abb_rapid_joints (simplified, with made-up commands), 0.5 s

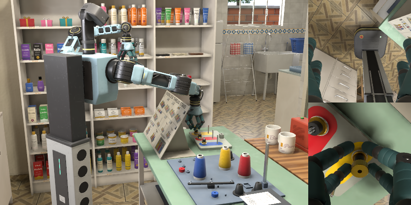R joints 70 42 -87 65 80 -74 -65, 562 -302 65, 1 0 -100, 1 100 0, 8, tips 19 -14 129, 19 10 128, -19 19 131, -19 -19 131. L joints 128 34 -107 89 -59 97 -38, 472 147 417, 0 0 -100, 0 -100 0, 112, tips 19 66 131, 19 -66 131, -19 -66 131, -19 66 131. Torso joints 736. Base. Camera -1008 -1306 672, 75 62 -24, 64 -77 -1
T_ROB_R: MoveAbsJ [70.3,41.7,-86.8,65.4,80.3,-74.4,-65.1], v10, fine, tool0;
T_ROB_R: g_MoveTo 8.5;
T_ROB_R: Set_thumb [18.6,-14.3,129.3];
T_ROB_R: Set_index [18.6,10.4,128.2];
T_ROB_R: Set_middle [-18.6,19.3,130.7];
T_ROB_R: Set_ring [-18.6,-19.2,130.5];
T_ROB_L: MoveAbsJ [128.5,34.4,-106.7,89.1,-59.1,96.8,-38.1], v10, fine, tool0;
T_ROB_L: g_MoveTo 111.7;
T_ROB_L: Set_thumb [18.6,66.1,131.0];
T_ROB_L: Set_index [18.6,-66.1,131.0];
T_ROB_L: Set_middle [-18.6,-66.1,131.0];
T_ROB_L: Set_ring [-18.6,66.1,131.0];
Set_torso [736.4];
Set_base [0.0,0.0,0.0];

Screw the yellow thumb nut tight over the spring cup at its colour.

T_ROB_R: MoveAbsJ [69.1,36.7,-83.5,60.1,78.3,-76.2,5.1], v50, fine, tool0;
T_ROB_R: g_MoveTo 7.9;
T_ROB_R: Set_thumb [18.6,-14.9,129.0];
T_ROB_R: Set_index [18.6,10.8,127.4];
T_ROB_R: Set_middle [-18.6,10.8,127.6];
T_ROB_R: Set_ring [-18.6,-10.7,127.5];
T_ROB_L: MoveAbsJ [128.5,34.3,-106.7,88.9,-59.0,96.9,-38.2], v10, fine, tool0;
